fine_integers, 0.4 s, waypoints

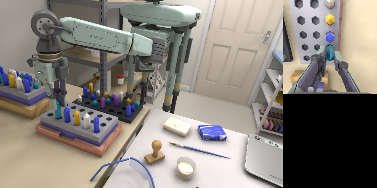R 801 -55 1026, -1 0 -100, 100 6 -1, 16. Base. Camera 1185 398 1370, -82 -34 -47, -42 90 9
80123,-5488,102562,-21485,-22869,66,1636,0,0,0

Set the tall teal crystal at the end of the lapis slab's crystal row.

80143,-5498,100807,-21520,-22891,23,1256,-29,4,1
